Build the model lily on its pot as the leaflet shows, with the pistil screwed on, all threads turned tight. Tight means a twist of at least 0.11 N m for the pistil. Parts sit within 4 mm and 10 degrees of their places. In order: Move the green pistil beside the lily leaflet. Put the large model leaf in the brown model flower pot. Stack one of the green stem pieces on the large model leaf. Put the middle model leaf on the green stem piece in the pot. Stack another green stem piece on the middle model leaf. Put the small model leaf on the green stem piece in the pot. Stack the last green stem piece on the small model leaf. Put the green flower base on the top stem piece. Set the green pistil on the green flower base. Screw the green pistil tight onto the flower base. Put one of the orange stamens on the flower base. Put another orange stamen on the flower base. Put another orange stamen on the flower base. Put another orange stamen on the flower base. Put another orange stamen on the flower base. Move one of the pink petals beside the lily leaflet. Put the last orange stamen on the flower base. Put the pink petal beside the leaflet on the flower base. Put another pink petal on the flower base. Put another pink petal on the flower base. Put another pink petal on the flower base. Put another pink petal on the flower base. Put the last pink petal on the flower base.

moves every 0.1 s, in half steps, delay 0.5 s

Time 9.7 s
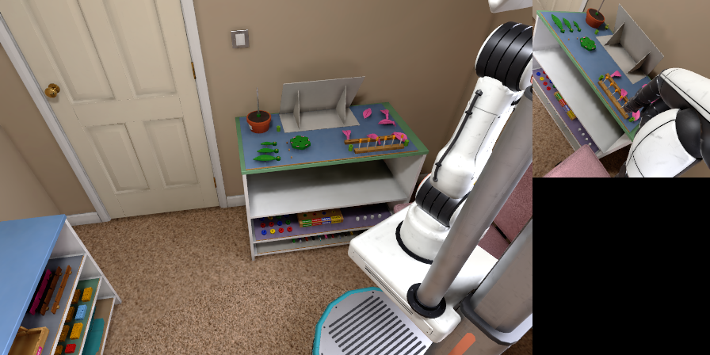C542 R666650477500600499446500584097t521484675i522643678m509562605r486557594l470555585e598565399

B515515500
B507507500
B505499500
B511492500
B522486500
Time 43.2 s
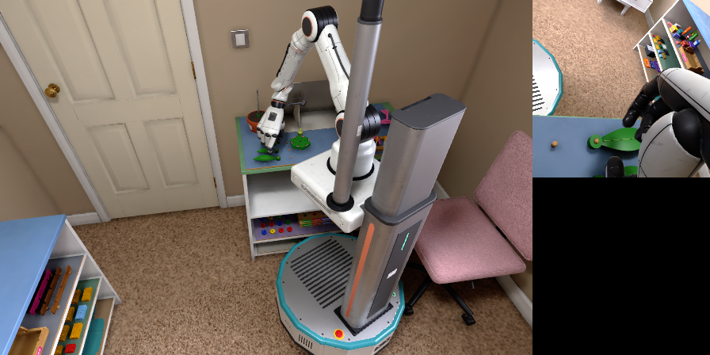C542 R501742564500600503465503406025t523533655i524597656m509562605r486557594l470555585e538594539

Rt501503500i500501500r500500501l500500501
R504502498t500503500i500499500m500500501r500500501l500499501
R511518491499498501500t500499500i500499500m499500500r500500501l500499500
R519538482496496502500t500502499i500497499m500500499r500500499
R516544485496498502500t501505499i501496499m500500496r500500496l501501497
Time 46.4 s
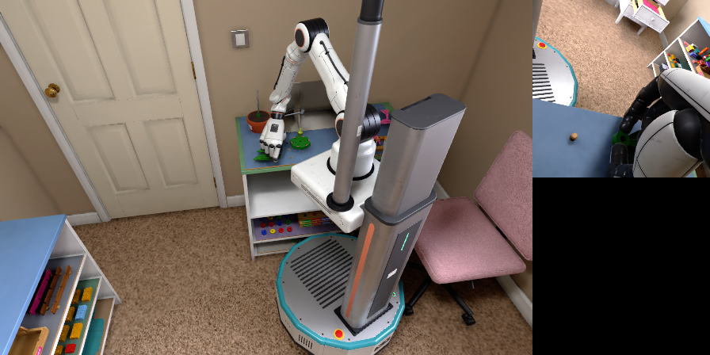C542 R504753561500600499473499404004t524548654i526585656m509561596r486558585l470557577e535602545

hold
R501462501500510500500m500501499r499502499
R500424506499520501500
R498400511500528503500
R495396520499536501500
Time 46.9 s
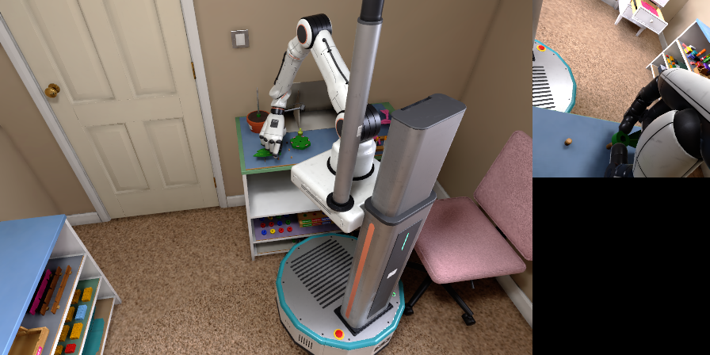C542 R504748561500600499473499404005t524548654i526585656m509563590r486559580l469559572e537599543

R492396533499542501500
R489398542496544502500
R486404552497548503500
R482412562499550501500
R479420570499552501500
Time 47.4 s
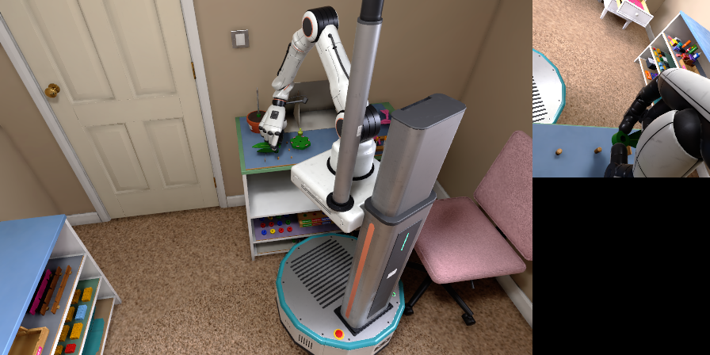C542 R503732563499600500457499410006t524548654i526585656m509564589r485561579l469560572e544587534

R476426578500554503500
R473436586500556503500
R472444591500556503500
R469454596502556504500
R468462598503554503500
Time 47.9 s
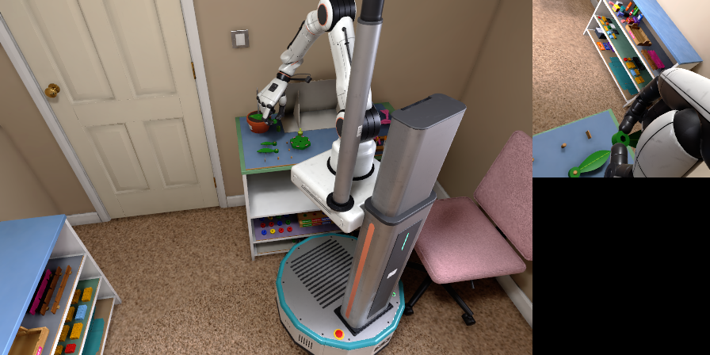C542 R499706577499600499422498437006t524548654i526585656m509564589r485561579l469559572e553579526

R468470601504552501500
R467478602506550503500
R467488602506548503500
R469498591506542503500
R476508568506532503500
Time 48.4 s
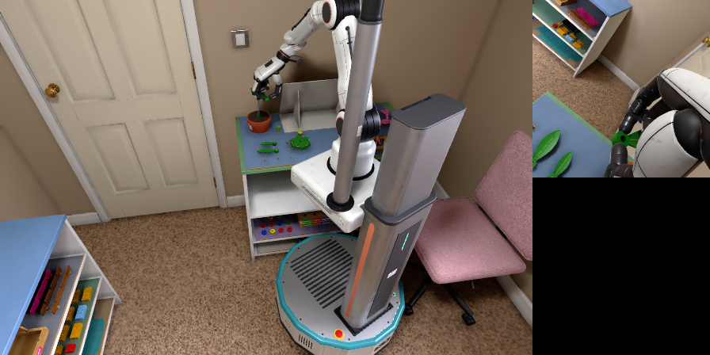C542 R490691602497600499401497484006t524548654i526585656m509564589r485561579l469559572e554579527

R485512543507524501500
R494508519
R499502504504504501500
hold
R501498499503500500500
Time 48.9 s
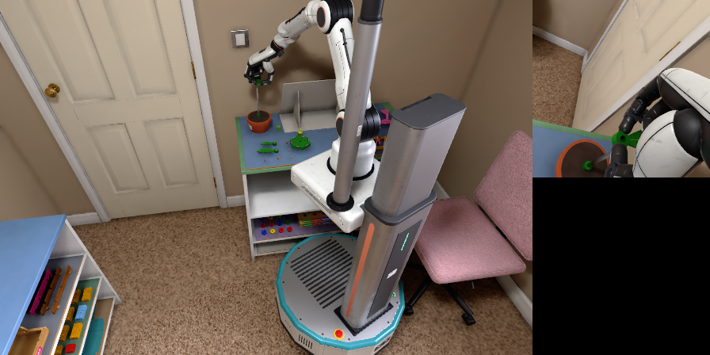C542 R481689629497600501404497527006t524548654i526585656m509564589r485561579l469559572e550585535

R501498499
R503500497
R504512496503500500500
R505520494
R504520493
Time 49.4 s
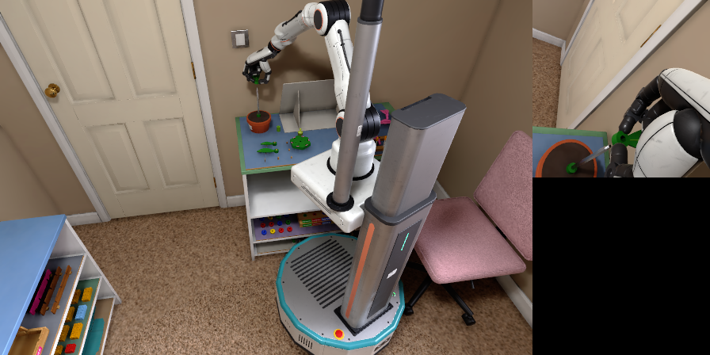C542 R480691633496600503406496535006t525548654i526585656m509564589r485561579l469559572e549585535

R503514497
R499512501
R496514507
R496516504
R501516499
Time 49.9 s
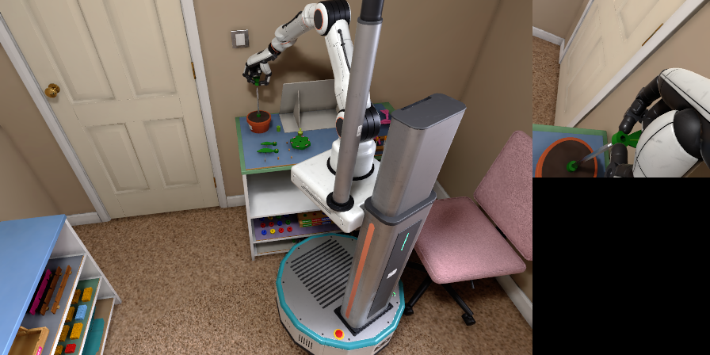C542 R481693632497600505406495535006t525548654i526585656m509564589r485561579l469559572e549585535

R504514496
R504512496
R503508497
R501502499
hold
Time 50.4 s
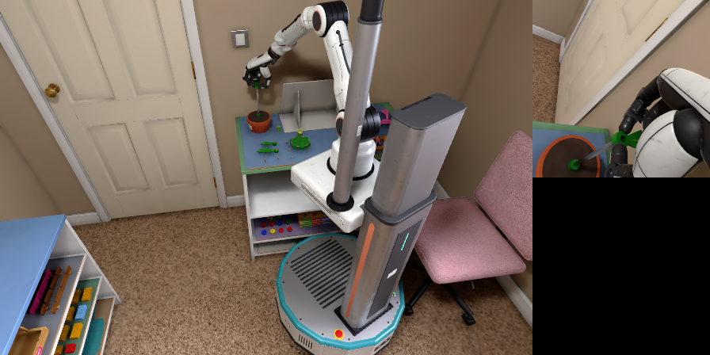C542 R480698633497600505406495535006t525548654i526585656m509564589r485561579l469559572e548587537

hold
R500520500488498505500
R501540501475498510500
R503554503472498510500
R503552500476500511500
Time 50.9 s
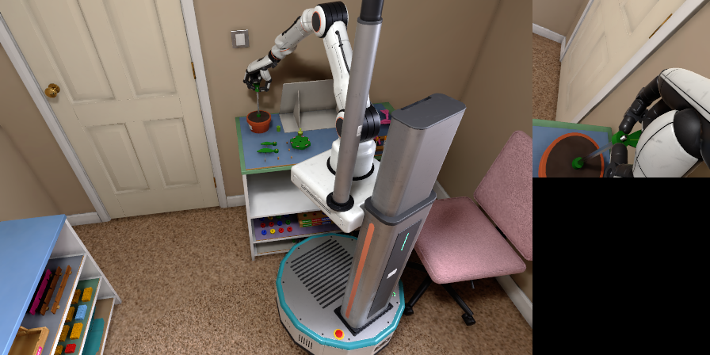C542 R480701633497600505406495535006t525548654i526585656m509564589r485561579l469559572e548588537

R503552500481500509500
R503554500482500508500
R501554499486500506500
R501552499493500505500
R501552499497500503500
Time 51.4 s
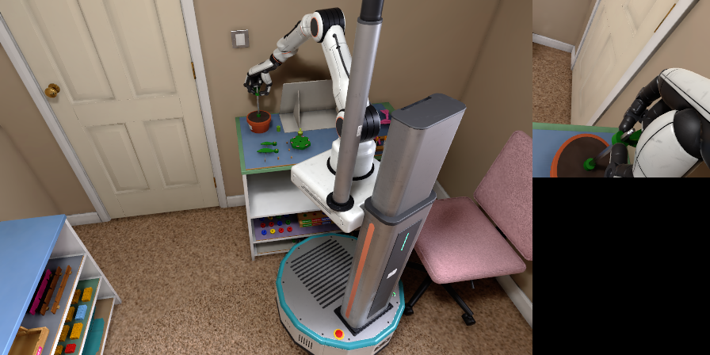C542 R480709632492599488406496534006t525548654i526585656m509564589r485561579l469559572e548598548

R501550499
R501544499
R500536500
R500526500
R501518499
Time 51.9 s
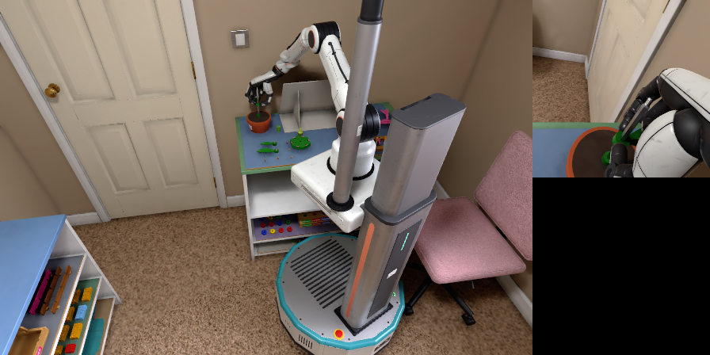C542 R480724631486596476406495534006t525548654i526585656m509564589r485561579l469559572e547611556

R501508499
hold
hold
Rt500503499i500496498
Rt500501500i500499500
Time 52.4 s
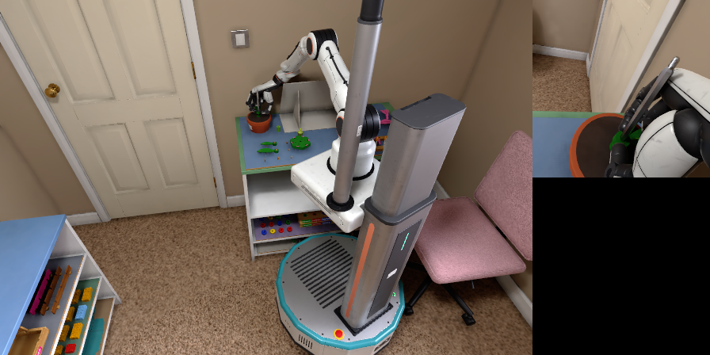C542 R480734631486596476406495534006t525548654i526585656m509564589r485561579l469559572e547616559

Rt500499500i500501500
Rt500499500
Rt500498500i500502500
Rt500497500i500502500
Rt500497500i500503500
Rm500499504r500499502l500499502
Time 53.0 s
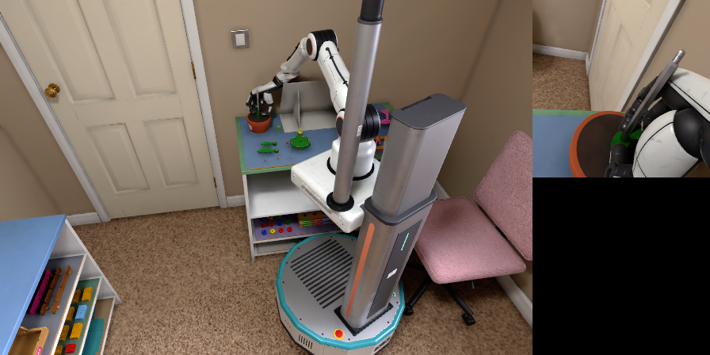C542 R480735631486596476406495535007t525547654i525586656m509564589r485561579l469559572e547616559

Ri499502500m500499508r501495505l501497507
Rm500499508r501499507l500498505
R501492499m500500509r501499505l501498508
R501468499m500499508r499502506
R501440499m500498506l501499505
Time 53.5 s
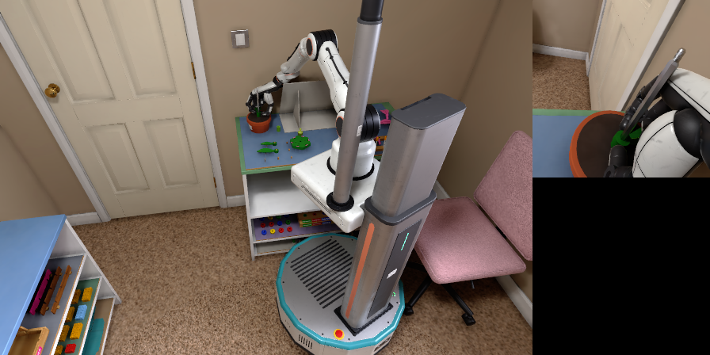C542 R480735631486596476406495535012t525544654i525589656m509564589r485561579l469559572e547616559

R501420499503500497500m500500503r499500503
R500414497506500497500t500499501m500500502r500499502l501500502
R500408497517500493500r500499502
R500406494526502489500r500499502
R498408493533502487500r500499502
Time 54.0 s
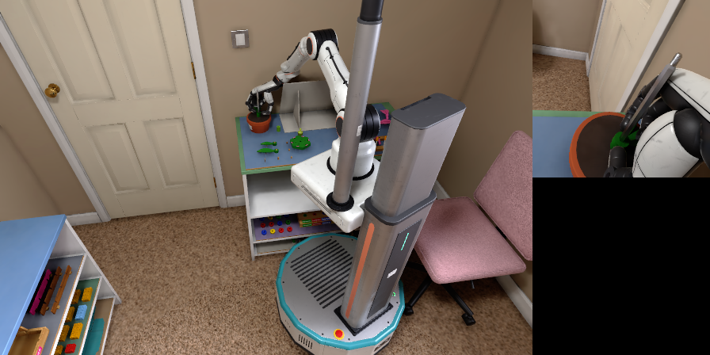C542 R480731632486596476406495535012t525543654i525591656m509562603r486559589l469556582e547612557

R501412490535502486500t500499500i500502500
R513424477519512493500
R525436461502524504500i500501500
R538454446491536510500
R546468437487546515500
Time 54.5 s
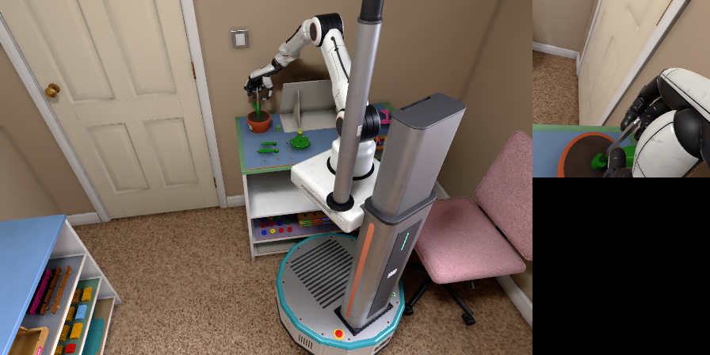C542 R480707632491599491407495535013t525542655i525591656m509562605r486558592l470556585e548593543

R552476434488552516500
R552482439488554516500
R551490444487556515500
R548500449488554513500
R549512455488554511500
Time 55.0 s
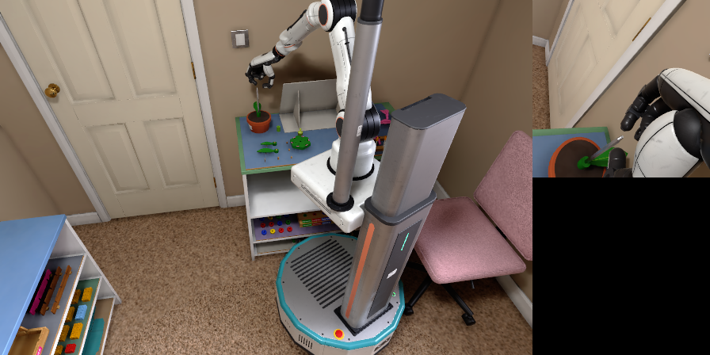C542 R486690624490599501417491555015t524541655i525593656m509562605r486557593l470556585e555576522

R548522462486552509500
R534526477489540506500
R521528489492528503500
R512530495493524502500
R514530494494522500500
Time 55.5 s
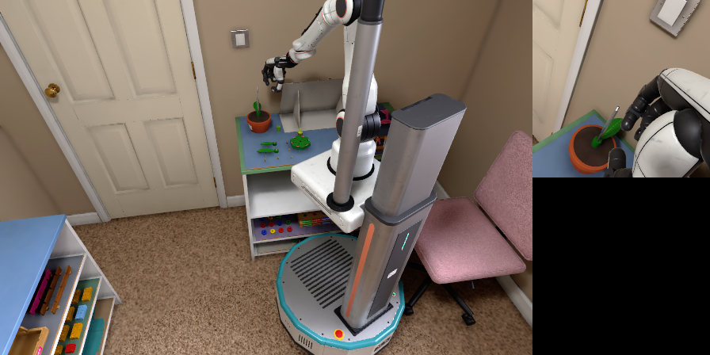C542 R499687609475597501458488590015t524541655i525593656m509562605r486557593l470556585e563567500

R514528494493524502500
R514536499494530503500
R513550504493536505500
R509560508493542505500
R507574517494550503500
